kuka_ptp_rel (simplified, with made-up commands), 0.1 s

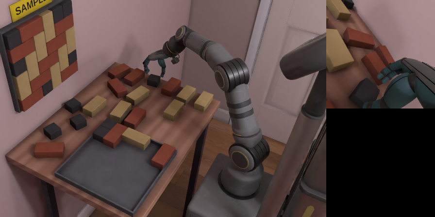R joints 15 23 -24 83 43 54 -63, 527 -215 56, 0 0 -100, 99 15 0, 50, tips 13 8 105, 18 70 105, 3 71 105. Torso joints 358. Base. Camera -24 886 940, 31 -69 -66, -88 -47 7

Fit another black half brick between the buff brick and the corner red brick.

PTP_REL {A1 0.37, A2 0.23, A3 0.45, A4 0.91, A5 0.85, A6 -1.07, A7 -1.66}
GRIP(49.5)
